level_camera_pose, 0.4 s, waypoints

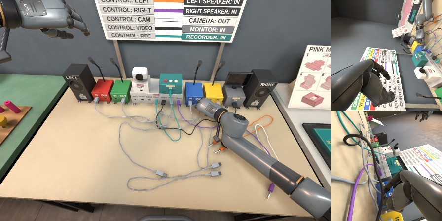R 167 561 495, -2 67 74, -80 -45 40, 0, tips 11 35 123, 24 57 125, 6 45 63, -14 43 57. L -263 192 462, 4 66 75, -94 28 -19, 19, tips 17 -22 123, 26 -71 125, 6 -44 75, -13 -40 67. Base. Head 0 50. Camera 599, 0 77 64, 100 0 0
R542640374498567574420455540000t500500500i500500500m500500500r500500500 L434548365504566575406528481019t500500500i500500500m500500500r500500500 B500500500 E500500

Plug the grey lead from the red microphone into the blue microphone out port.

R542641376498567574422453541000t510528488i498473486 L434548365504566575406528481018
